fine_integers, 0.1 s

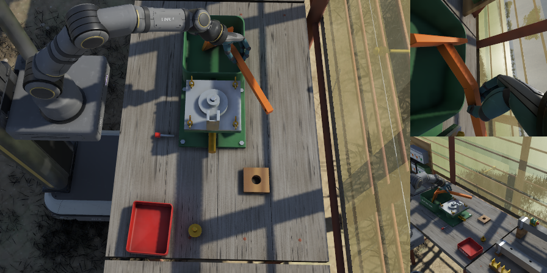R 619 144 143, 26 -41 -87, 83 56 -2, 15, tips 14 26 104, 18 53 105, 3 53 105. Base. Camera 531 -585 1224, -1 39 -92, 100 2 0
61887,14408,14275,12512,23687,-3441,1458,1442,2584,10412,1765,5335,10519,297,5270,10483,0,0,0

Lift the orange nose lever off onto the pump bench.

64368,15223,13056,10817,25287,-2332,0,1242,4284,9812,1665,4035,10019,339,4621,10211,4,-3,-1
